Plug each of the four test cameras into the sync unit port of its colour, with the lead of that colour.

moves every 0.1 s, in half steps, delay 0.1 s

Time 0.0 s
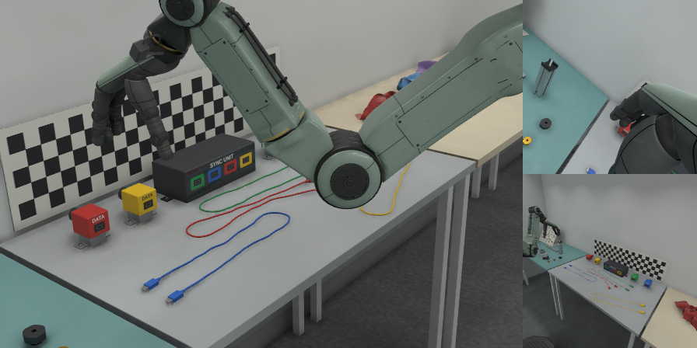C523 R450599514500600500416500555115t519487648i527625649m505626650r484626645e533608504

hold
Rm500498500
Ri497500500m500477498r500488501
Ri495500500m501448482r500451492
Ri493500499m502437455r502431465
Rm502456451r503443438
Rm502482466r504475447
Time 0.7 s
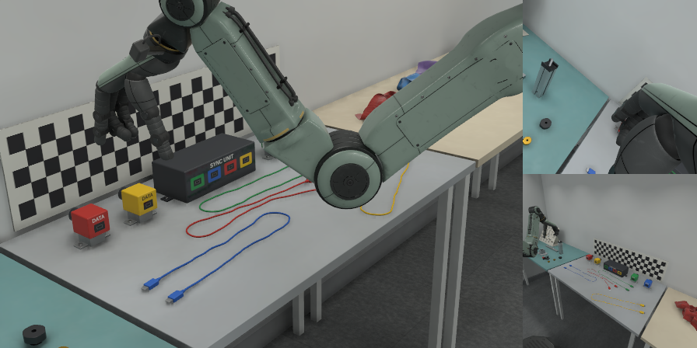C523 R450599514500600500416500555091t519487648i522623649m506570628r483573634e533608504

Rm501496487
Rm500499493r500500492
Ri500501500m500500495
R500510516499506502500t500503501i500497500m500500496
R498526537497516503500t500507501i500493500
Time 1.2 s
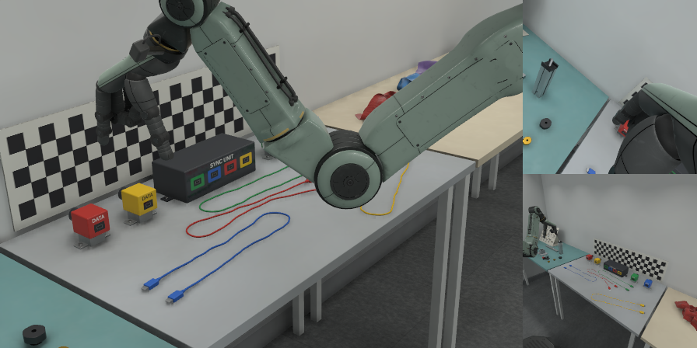C523 R450599514500600500416500555081t520487647i520621650m508553591r487548580e533608504

R497544564495530503500t500510501i500491500
R499558587493544505500t500510500i500491500
R505566599494554508500t500510500i500491500
R509566600494560511500t500510500i500490498
R513564598496566512500t500510500i500489492
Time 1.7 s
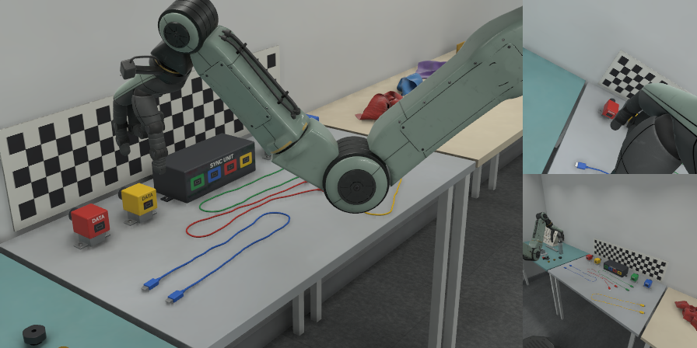C523 R450612533495600495439501579060t520501649i520607650m508553590r487548580e538614512

R518564599497570513500t500510495i501490486
R523564599499572514500t500511488i502491484
R529560598500576516500t501510484i502492489
R534558597501576514500t502507486i502491495
R538558596504576514500t501507491i501491499
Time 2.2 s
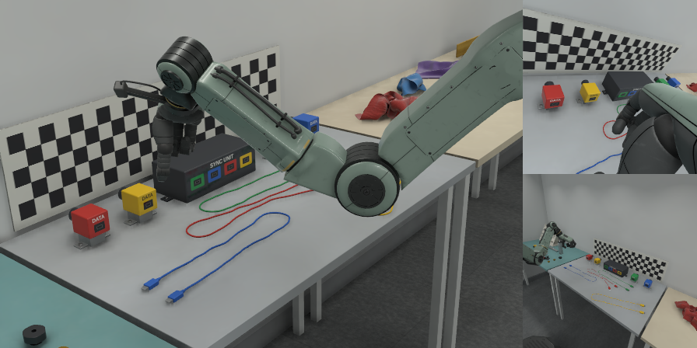C523 R455630560480598500502500600033t521519637i522589632m508553590r487548580e543618519

R545554593507574513500t501508496i501495500
R549552592508572512500t500510499i500495500
R555550591508570512500i500497500
R561546590510566510500t500502500
R566542587511560506500t500501500
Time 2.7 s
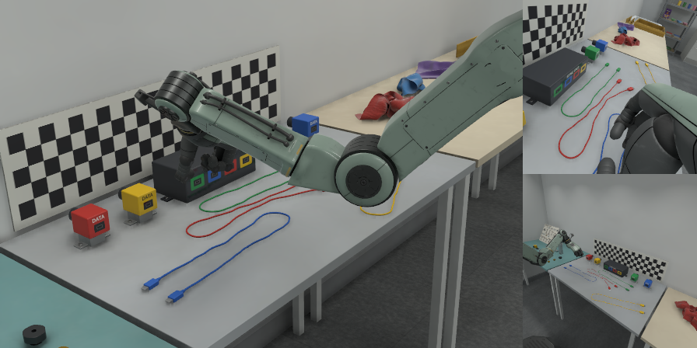C523 R468645588475594522566501575015t522532629i523579631m508553590r487548580e544618528

R570540582509554505500t500502500
R561532568507542503500t501502499i501496499m500500499r500500499
R546520548506528502500t500501500i500500499m500499500r500500499
R525510526503514500500i500501500m500500501r499500500
R509504508m500500501r500500501
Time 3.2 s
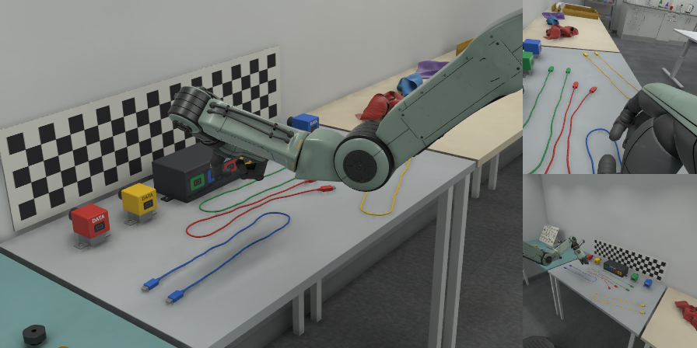C523 R485654609484591539592500538012t522534629i524577630m508552589r487548579e545616537

hold
R501500498500500500500
hold
hold
B505500501
B516500502
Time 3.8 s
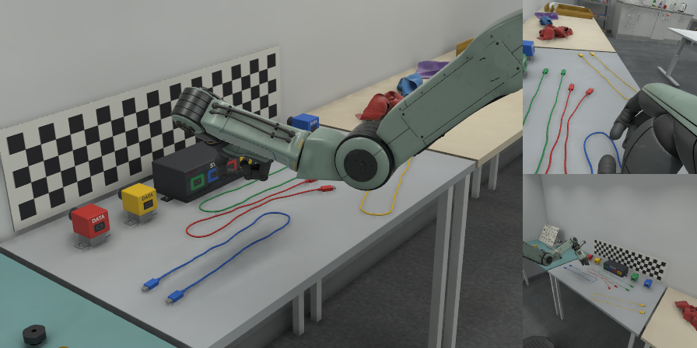C523 R486655610485591539593500536013t522534629i523579630m508552590r487548580e546616538

R496502502 B526500503
B529500504
B522500503
B510500500
B505500493
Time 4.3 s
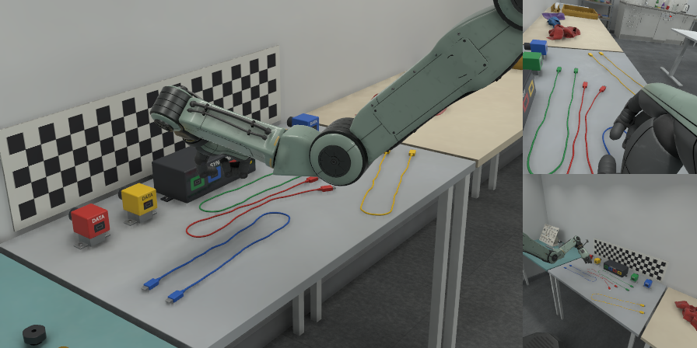C523 R474656615485591539593500537013t522534629i523579630m508552590r487548580e535616544

B510500483
B518500471
R494508508 B525499461
R497506508 B531499453
B535498448
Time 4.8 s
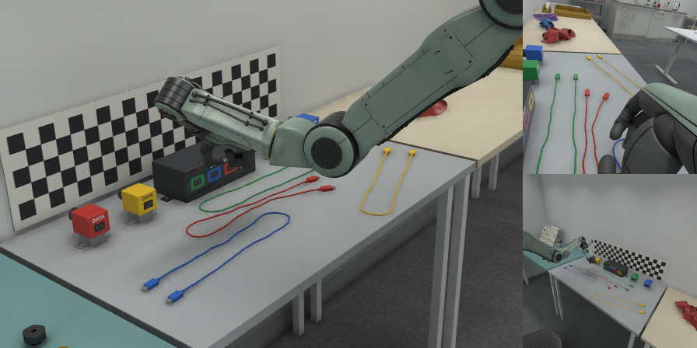C523 R478654627487591540595500531013t522534629i523579630m508552590r487548580e533616555

B537498443
B539498441
R499502502500502500500 B540498440
B540498439
B538498442
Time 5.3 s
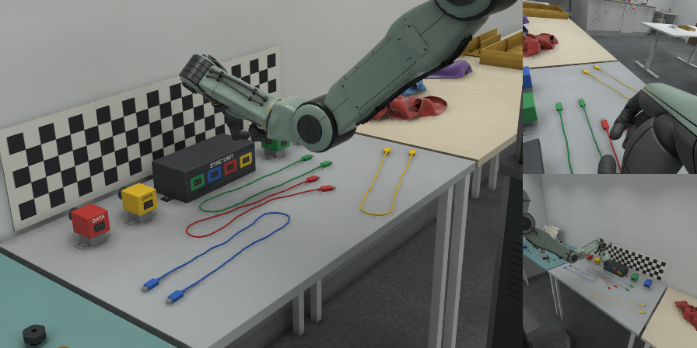C523 R493655672497591542600500507013t522534629i523579630m508552590r487548580e529616586

B535498447
B531498454
B526499462
R498500498 B520499472
B513499481
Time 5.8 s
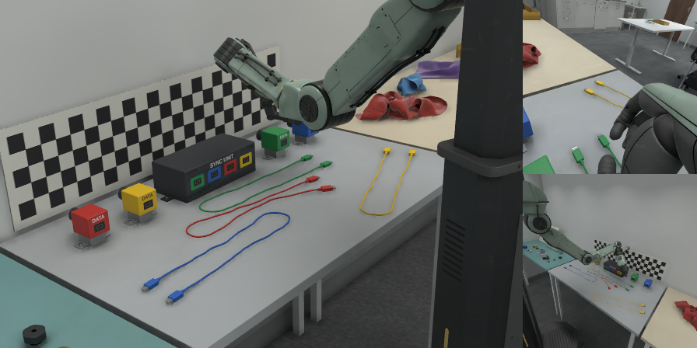C523 R514655705505591541599500487013t522534629i523579630m508552590r487548580e532615613

B505499491
R499496496502498500500
hold
R498498498500500500500
hold
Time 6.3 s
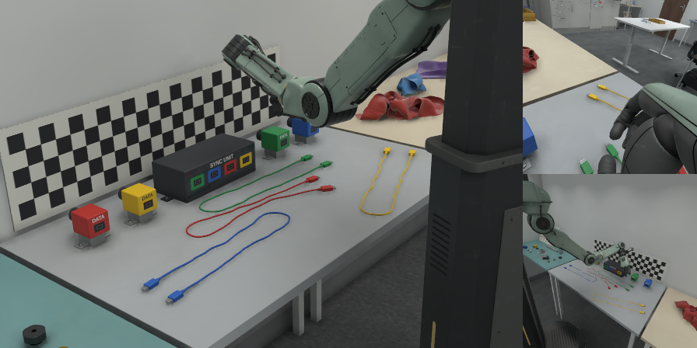C523 R518655709506591542599500485013t522534629i523579630m508552590r487548580e533616618

hold
R502500500
hold
hold
hold
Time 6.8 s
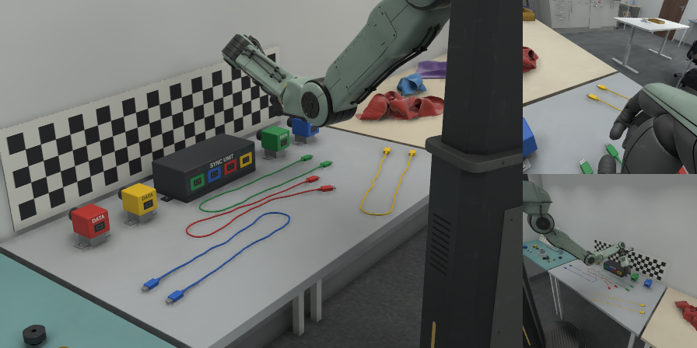C523 R518655709506591542599500484013t522534629i523579630m508552590r487548580e533616618

R506524499500498500500t500499499i499501500 B500500500
R513552494500494500500t500496500i499504500
R520578491500490500500t500495500i499505500
R522590491500488500500
R519576493500490500500
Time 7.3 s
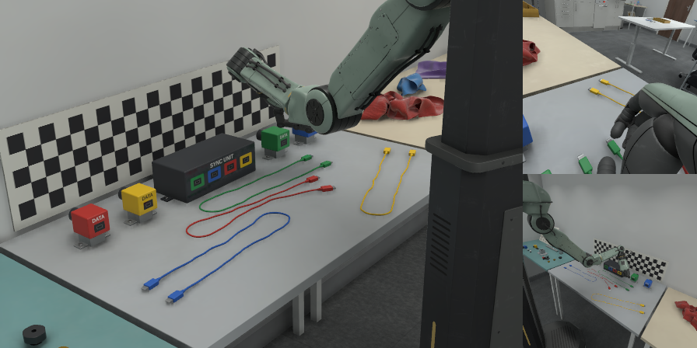C523 R520665708505591542599500488018t522530629i523582630m508552590r487548580e536620615

R511548494502494500500
R505524497
hold
hold
hold
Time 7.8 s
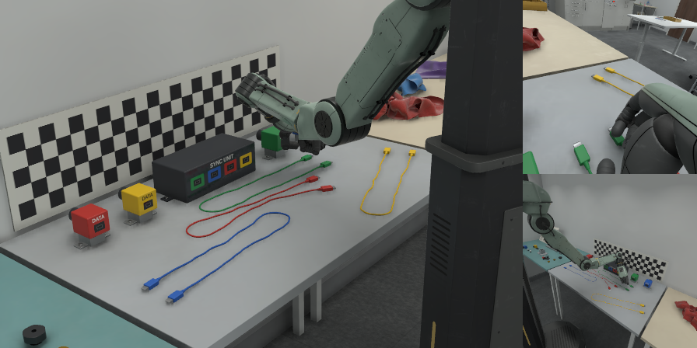C523 R523677707503591542600500493020t522529629i523584630m508552590r487548580e540624611

R502510510t500498500i500501500
R505520521
R506526529t500499500
R505532533
R504536529
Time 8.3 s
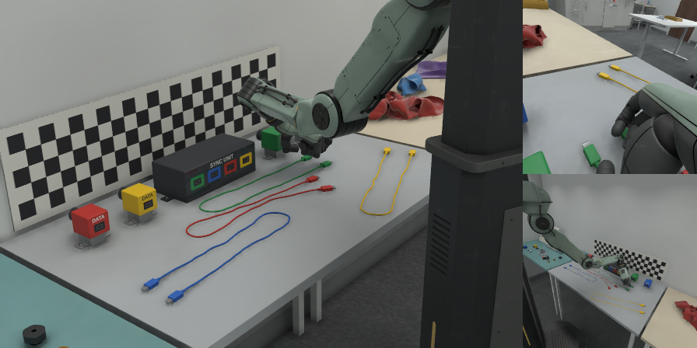C523 R524682712503591542600500493022t522527629i522585631m508552590r487548580e539621614

R503536523498500500500
R504528515
R503518509
hold
hold
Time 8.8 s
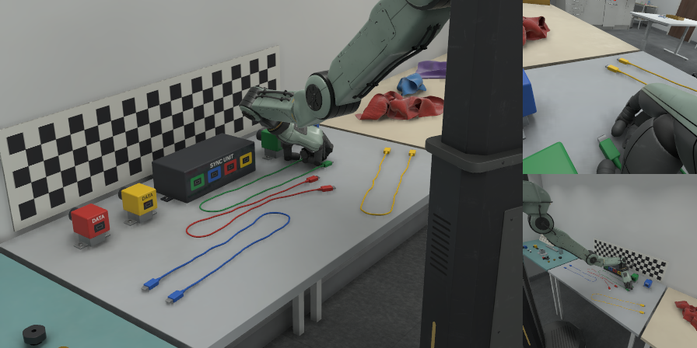C523 R525689717503591542600500493022t522528628i523585630m508552590r487548580e536613622

Rt500501500i500499500
R500506498t500505500i500495500
hold
Ri501495500
R500504498500500500500i501496501
Rt499502501i500496501
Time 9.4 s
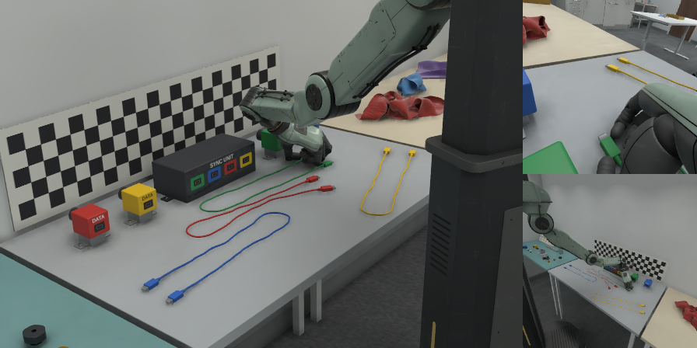C523 R525689717503591542600500493015t523532628i523580630m508552590r487548580e536613622

Rt499502500i500495500
Rt499504500i500495500
Ri501495500
Rt500504500i501495500
Rt500501500i500498499m500500499r500500499
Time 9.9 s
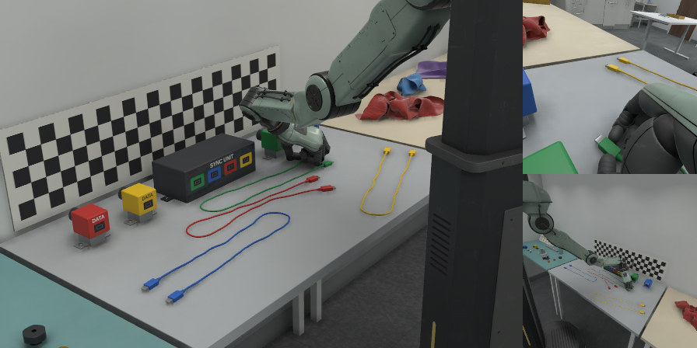C523 R525689717503591542600500493009t523535628i524573631m508552590r487548580e536613622

Rt500506497i501494496m500500497r500500497
Rt501511495i502489493m500499496r500500496
R500500500t501512495i502489494m500500496r500500496
R500480500500498500500t501509497i502491496m500500496r500500496
R502462500500494500500t501508497i502492496m500500496r500500497
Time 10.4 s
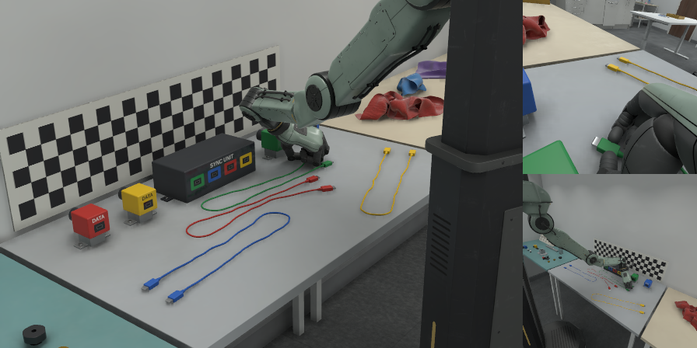C523 R525690717503591542600500493004t523538627i524570629m508552586r487548576e536613622

R503464496500484500500t501503499i501496498m500500496r500500497
R503476494500474500500t501504498i500495497m500500496r500501497
R505482493500468500500t501506497i501493496m500500496r500501497
R505484491500464500500t501505498i501494497m500500496r500501497
R506486487502458500500t501506497i501493496m500501497r500501497
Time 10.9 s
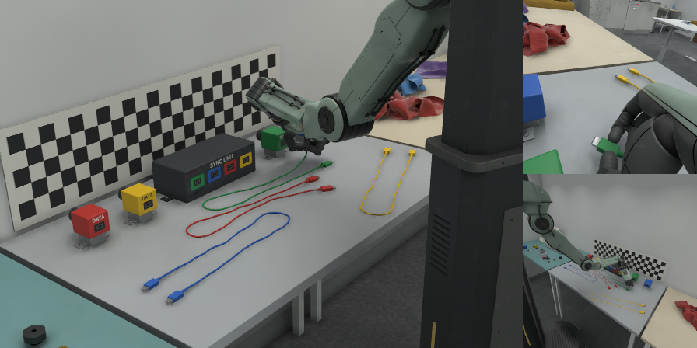C523 R525682716495591541599500512004t523539627i524570630m508552579r487549571e543624612

R507486483502452500500t501508497i501492496
R509486481502446500500t501509496i502490495m500502499r499502499
R509486481502444500500t501510495i502489494
R507488481500450500500r500501499
R504494484500460500500t502513495i503486494
